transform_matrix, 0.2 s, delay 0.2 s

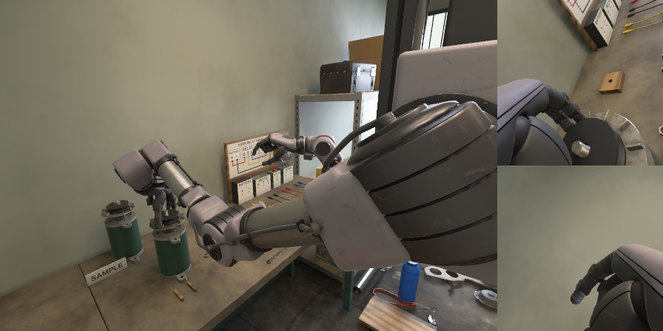R 544 -221 334, 71 28 -64, 60 25 76, 22, tips 15 21 124, 23 72 125, 5 44 74, -11 40 66, -27 37 60. L 687 101 201, 4 0 -100, -58 82 -3, 79, tips 15 1 124, 25 -94 126, 5 -94 125, -11 -40 66, -27 -38 59. Base. Camera 35 449 556, 62 -73 -29, -77 -63 -6
right matrix: -0.375 0.596 0.711 0.544 0.927 0.245 0.283 -0.221 -0.006 0.765 -0.644 0.334; gripper: 0.022; thumb: 0.015 0.021 0.124; index: 0.023 0.072 0.125; middle: 0.005 0.044 0.074; ring: -0.011 0.040 0.066; little: -0.027 0.037 0.060
left matrix: -0.815 -0.578 0.042 0.687 -0.579 0.815 -0.002 0.101 -0.033 -0.026 -0.999 0.201; gripper: 0.079; thumb: 0.015 0.001 0.124; index: 0.025 -0.094 0.126; middle: 0.005 -0.094 0.125; ring: -0.011 -0.040 0.066; little: -0.027 -0.038 0.059
base: 0.000 0.000 0.000

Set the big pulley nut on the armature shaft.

right index: 0.022 0.072 0.125; ring: -0.012 0.040 0.065
left matrix: -0.815 -0.578 0.043 0.687 -0.579 0.815 -0.002 0.101 -0.033 -0.027 -0.999 0.246; index: 0.024 -0.094 0.126; little: -0.027 -0.038 0.060
